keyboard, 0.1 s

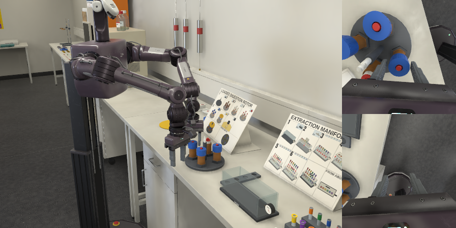R 14 639 1278, 0 100 0, -66 0 -75, 53. L 96 708 1615, 0 100 0, -99 0 11, 57. Base. Camera 810, -1 32 95, 100 2 0

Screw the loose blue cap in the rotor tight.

L> a1 q12
